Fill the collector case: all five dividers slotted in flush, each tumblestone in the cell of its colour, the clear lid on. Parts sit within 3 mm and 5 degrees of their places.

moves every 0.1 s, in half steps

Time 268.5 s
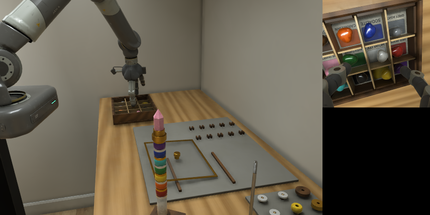C520 R460600573501599515505485599100t500437676i530623659m500560678r470625656e428468495

R497526501
R501514506500500500500
R502504511
R501502513
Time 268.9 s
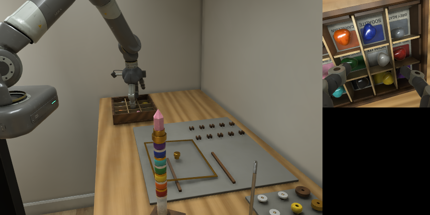C520 R459604574501599513506487599101t500436676i530623659m500560678r470625656e429471497

R500500514
R500500510t500502500
hold
R500500500
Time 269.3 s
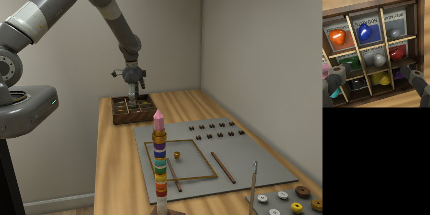C520 R459604576501599513506487599100t500437676i530623659m500560678r470625656e429471498

hold
hold
Rt500502499
hold
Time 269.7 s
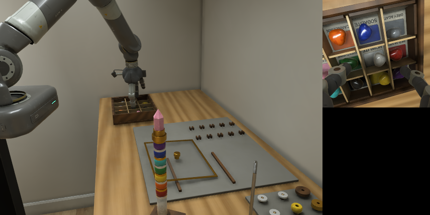C520 R459604576501599513506487599100t500437676i530623659m500560678r470625656e429471498

hold
hold
R500500500
Rt500499501
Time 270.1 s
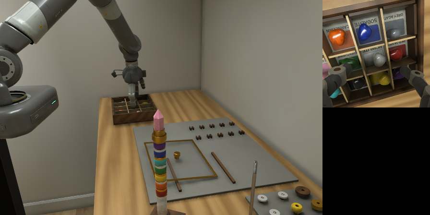C520 R459604576501599514506486599099t500438675i530623659m500560678r470625656e429471498

hold
hold
hold
hold
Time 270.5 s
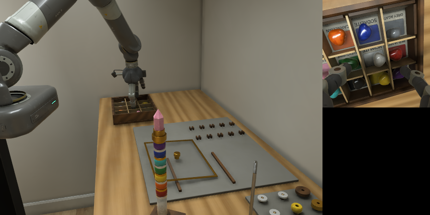C520 R459604576501599514506486599100t500437676i530623659m500560678r470625656e429471498

R499476497
R496454499501498498500
R477448506503488499500
R457458514504476501500
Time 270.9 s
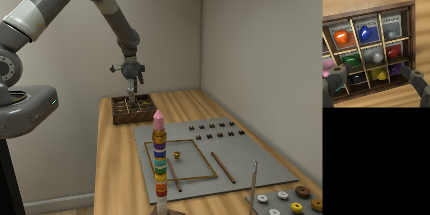C520 R457596577500599515502485599100t500437676i530623659m500560678r470625656e426467495

R445478520504470501500
R436496522504466501500
R434506522506464502500
R439512521506466502500
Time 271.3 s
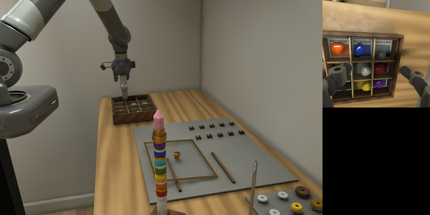C520 R445594581497598518480482596100t500437676i530623659m500560678r470625656e425465494

R457526514503476502500
R475540507502486501500
R489540505502494501500
R497530501
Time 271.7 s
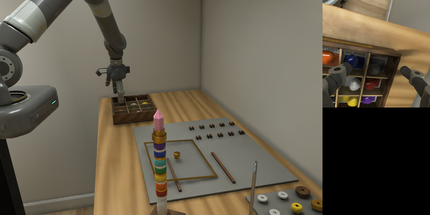C520 R437602584493598519464479591100t500437676i530623659m500560678r470625656e427469497

R498514503
R497504508500500500500
R496502509
R496502509
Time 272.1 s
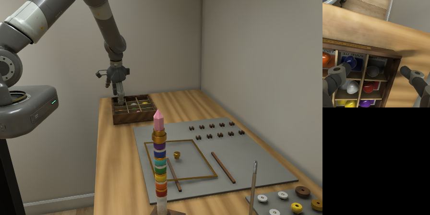C520 R436603585493598519464480591101t500436676i530623659m500560678r470625656e427471499

R498502506t500502500
hold
hold
Rt500503500
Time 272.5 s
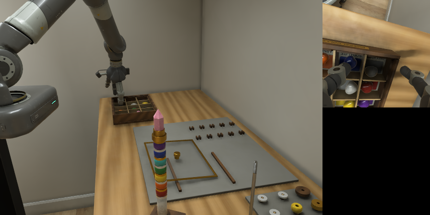C520 R436603586493598519464480591101t500436676i530623659m500560678r470625656e427471500

hold
hold
Rt500503500
R500498500
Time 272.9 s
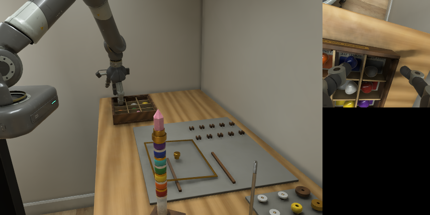C520 R436603586493598519464480591100t500437676i530623659m500560678r470625656e427471500

R500480500
R504458501502498501500
R522444510502494501500t500499500
R542448527502488501500
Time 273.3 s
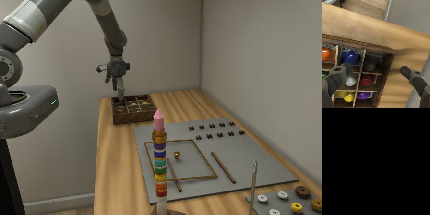C520 R438595587492598520462479590098t500439676i530623659m500560678r470625656e427468497

R566474545502480501500
R579500554503476502500
R584514558503476502500
R576520552503478502500
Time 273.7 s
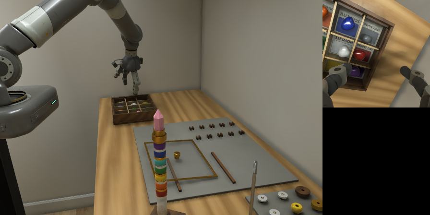C520 R454593598487597519448477582099t500438676i530623659m500560678r470625656e436481501

R548534533503486499500
R520546514503494499500
R505540503
R502526501
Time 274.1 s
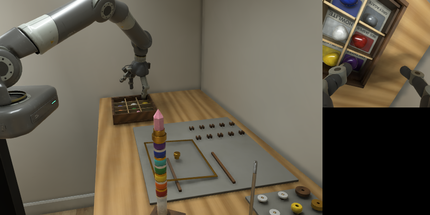C520 R461602603485597519442476578099t500438676i530623659m500560678r470625656e440493505

R497514505
R493504507
R493502507
R495502504500500500500
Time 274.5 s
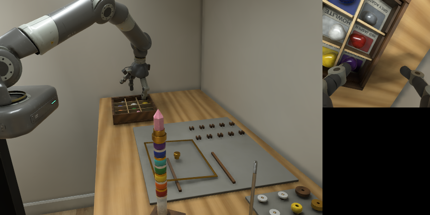C520 R460603604486597519442476578101t500436676i530623659m500560678r470625656e440494507

hold
hold
hold
R498482499t500502501
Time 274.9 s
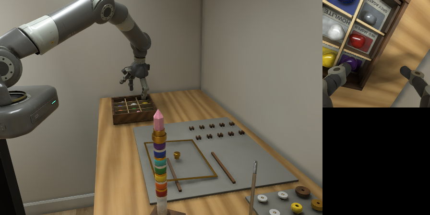C520 R460603604486597519442477578100t500437676i530623659m500560678r470625656e439494507

R498464496502498501500
R487454491502490501500
R471460485502482501500t500499500
R459478482502474501500t500499500
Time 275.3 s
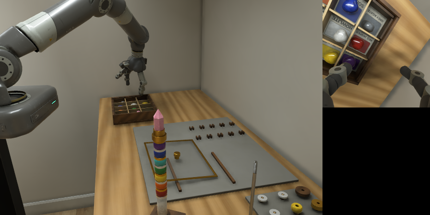C520 R456594602484597519435475572099t500438676i530623659m500560678r470625656e439488504

R453498477502470504500
R453506477502470504500
R455510481501472503500
R470522487501480503500
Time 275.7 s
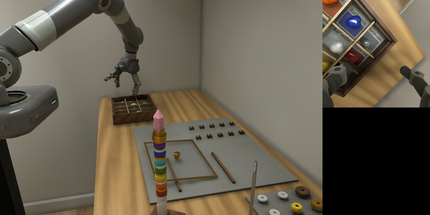C520 R445596597478596516421473555100t500437676i530623659m500560678r470625656e439485500

R485532494501490503500
R495534497
R497526498
R496512502
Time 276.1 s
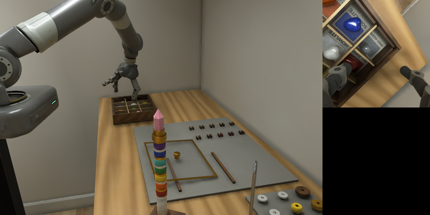C520 R444602597477596515420472553100t500437676i530623659m500560678r470625656e441488501

R493504507
R487502508
R488500506
R493500503
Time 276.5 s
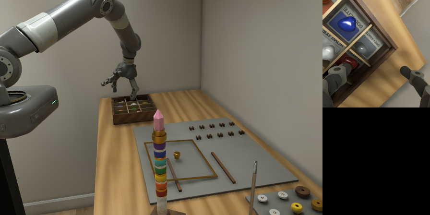C520 R442602598477596515420473553100t500437676i530623659m500560678r470625656e440489503

Rt500501500
R499500502t500501499
hold
hold
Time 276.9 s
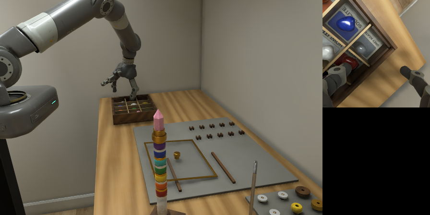C520 R442602598477596515420472553100t500437676i530623659m500560678r470625656e440489503

Rt500501500
R501496498
R501476498t500500501
R498456496500498500500
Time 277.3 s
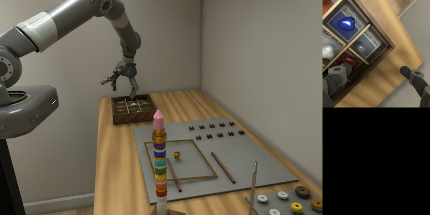C520 R442599598477596516420472553099t500438676i530623659m500560678r470625656e440488502

R490456490498486499500
R481468482498472496500
R476484479499466497500
R473496476498464499500
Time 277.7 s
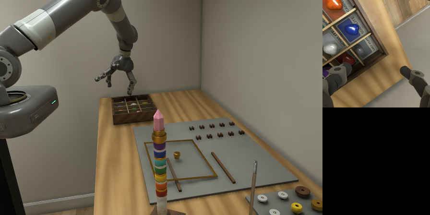C520 R437593594476597510410474535100t500437676i530623659m500560678r470625656e438483500

R474502475497464498500
R471504478498464496500
R473504479499464497500
R475506476499466497500
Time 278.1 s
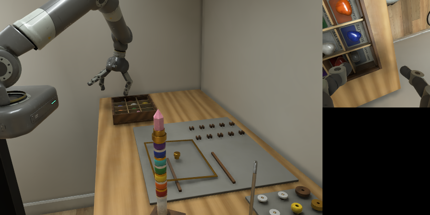C520 R431594589477597502403477508100t500437676i530623659m500560678r470625656e437482500

R482518483498474499500
R488532489498484499500
R493534495500492500500
R497528498
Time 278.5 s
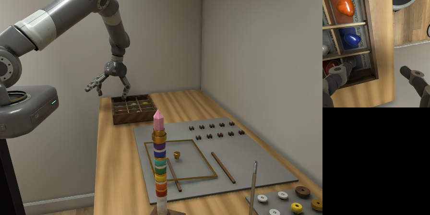C520 R429600587477597499403477497100t500437676i530623659m500560678r470625656e438484501

R494516498
R489510498t500499500
R487510498
R484510499
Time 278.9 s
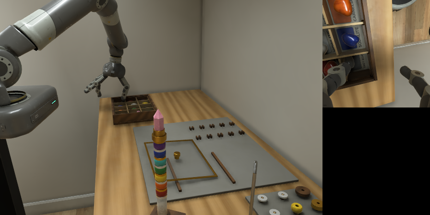C520 R428601587479598500402479497102t500435676i530623659m500560678r470625656e437483502

R482508498t500502500
R484506499
R484504499
R484506499t500502500
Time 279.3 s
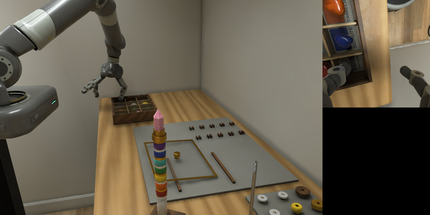C520 R425601586479598500402479498101t500436676i530623659m500560678r470625656e436483502

R487506501
Rt500502501
hold
hold
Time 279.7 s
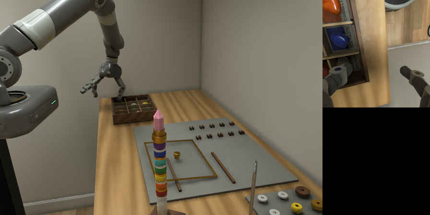C520 R423601587479598500402479497097t500440676i530623659m500560678r470625656e436483502

hold
Rt500498500
Rt500496500
Rt500495500
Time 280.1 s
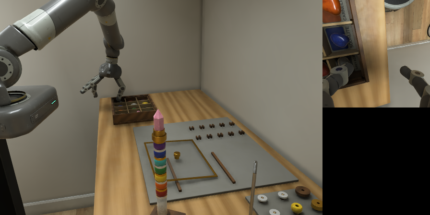C520 R423601587479598500402479497096t500441676i530623659m500560678r470625656e436483502

R503494499
R503474499t500494500
R510452490t500497500
R522438471t500500499
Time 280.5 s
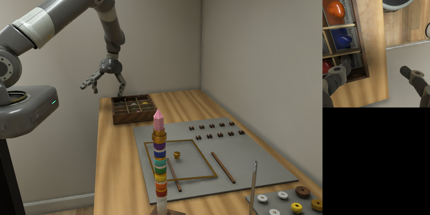C520 R424594585478597500403478497101t500436676i530623659m500560678r470625656e436480500

R537450450t500501500
R549476432
R556494422
R560498420
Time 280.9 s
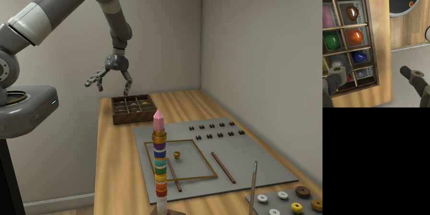C520 R436589570477597500403478497100t500437676i530623659m500560678r470625656e438472487

R560498420
R558500419
R555510424
R552524431
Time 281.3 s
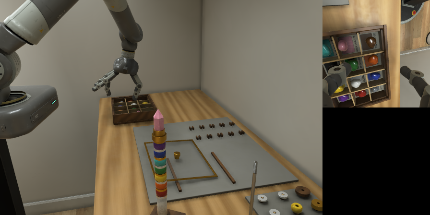C520 R448591552477597500403477497100t500437676i530623659m500560678r470625656e442468474

R537538450
R517546475
R505542493
R500534500
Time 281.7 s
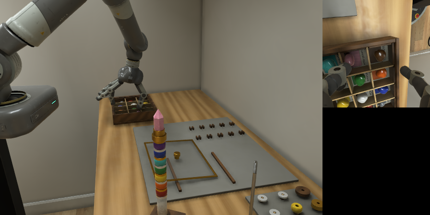C520 R452599547477597500403477497100t500437676i530623659m500560678r470625656e446472472

R498522499
R493508500
R488504499
R486504500
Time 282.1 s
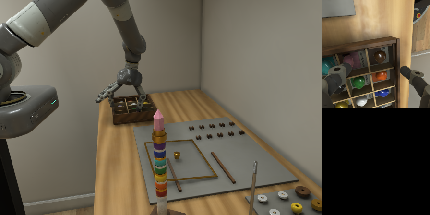C520 R451601547478598500402478498100t500437676i530623659m500560678r470625656e446472473

R484506499
R483506500
R483506500t500501500
R483508500
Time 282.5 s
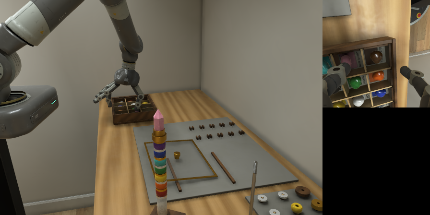C520 R448601547480598500402480498102t500435676i530623659m500560678r470625656e445471473

R486508500t500502500
R488508499t500503500
hold
Rt500501500
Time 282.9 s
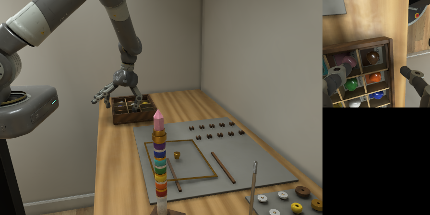C520 R446602547478598500403478497099t500438676i530623659m500560678r470625656e445471473

hold
hold
hold
hold
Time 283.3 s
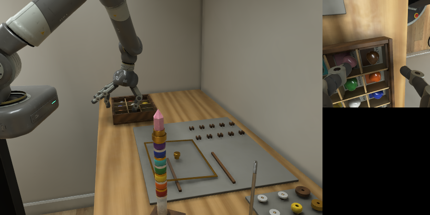C520 R446602547477597500403477497099t500438676i530623659m500560678r470625656e445472473

hold
hold
hold
hold
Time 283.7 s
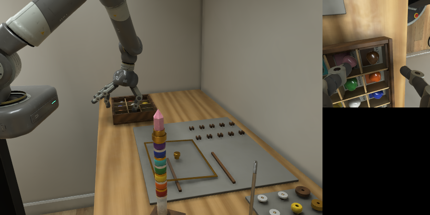C520 R446602547477597500403477497099t500438676i530623659m500560678r470625656e445472473

hold
hold
hold
hold
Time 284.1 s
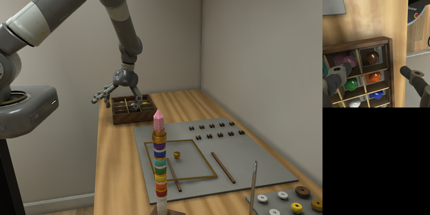C520 R446602547477597500403477497099t500438676i530623659m500560678r470625656e445472473

R501478498
R507460500
R528458502499492502500
R555468504499484504500
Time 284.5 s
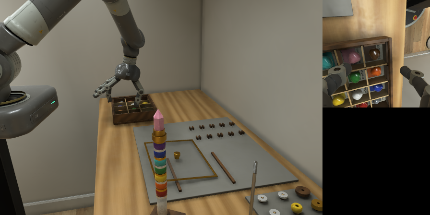C520 R451595547477597498403477493099t500438676i530623659m500560678r470625656e444469471

R579490506500482507500
R583512506498480506500
R559530506499484504500
R527540504
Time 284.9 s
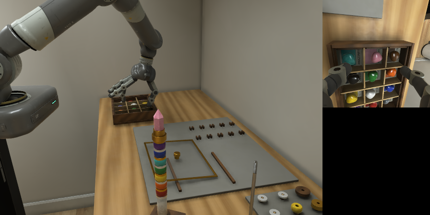C520 R465598548472596495406472481099t500438676i530623659m500560678r470625656e451479473

R508536498
R501526498
R494514498
R489504498
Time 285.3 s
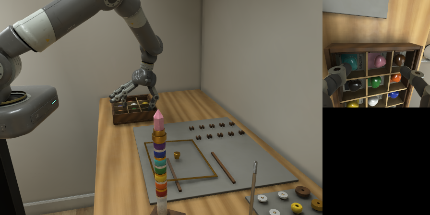C520 R465603548473596495406473482099t500438676i530623659m500560678r470625656e453483475

R491500499t500500501
R496500499
hold
hold
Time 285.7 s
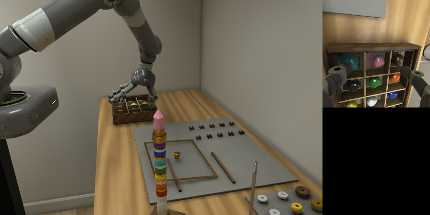C520 R464603548473596495406473482100t500437676i530623659m500560678r470625656e453482474

R500478500
R501456503499504502500t500500499
R495448507499522502500
R489454512500544500500
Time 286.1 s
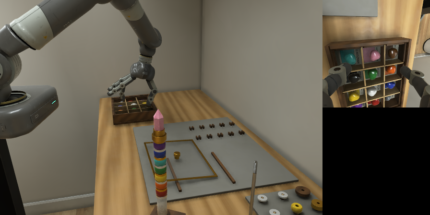C520 R464595549473596497405472489100t500437676i530623659m500560678r470625656e450478473

R487472515500556500500
R485492519500558500500
R485502519500560500500
R483502518500560500500
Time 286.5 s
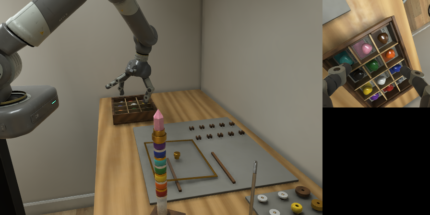C520 R460592554475596510411473537100t500437675i530623659m500560678r470625656e446472471

R483500518502560501500
R483502518502560501500
R483502518500560500500
R482502519500560500500
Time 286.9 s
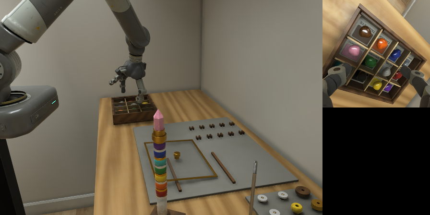C520 R457592558482596521438473574100t500437675i530623659m500560678r470625656e440466471

R482502519501558498500
R483502518501560498500
R482502519500560500500
R482502519500560500500
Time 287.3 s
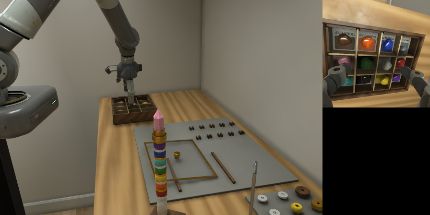C520 R453593563493596527478473594100t500437675i530623659m500560678r470625656e431460477

R482502519500560500500
R482502519501560498500
R482506519501558498500
R482514519500556500500
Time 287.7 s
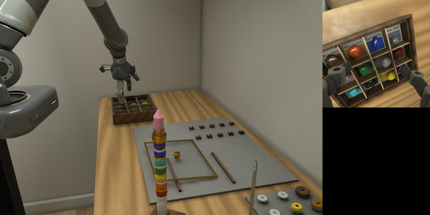C520 R449594567506596527523472593100t500437675i530623659m500560678r470625656e418456486

R487526515498542499500
R493538510498526499500
R498538503
R500528500501502498500
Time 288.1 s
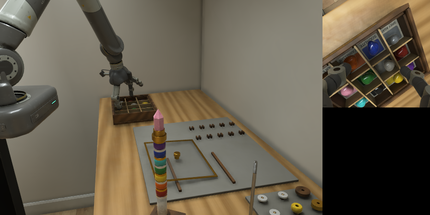C520 R448602569511596525539473588100t500437675i530623659m500560678r470625656e413458495

R501514503
R503504507500500500500
R503500507
Rt500501501
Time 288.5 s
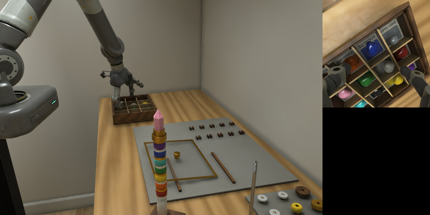C520 R449603570511596525539473588100t500437675i530623659m500560678r470625656e413460497

hold
hold
R500480500
R501460496500502500500
R504452483500512500500
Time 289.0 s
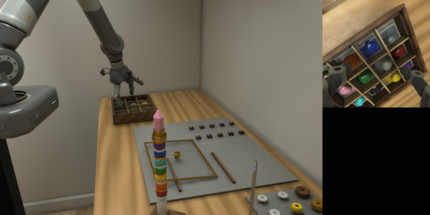C520 R449600570511596525539473588100t500437676i530623659m500560678r470625656e412457494

R509458472500522500500
R513478463500528500500
R516496460500532500500
R517504458500534500500
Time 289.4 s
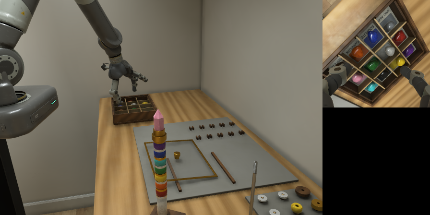C520 R451593562516596523556472578099t500438676i530623659m500560678r470625656e406453491

R515504457498534499500
R514506459498532499500
R514510461500530500500
R511524474500522500500
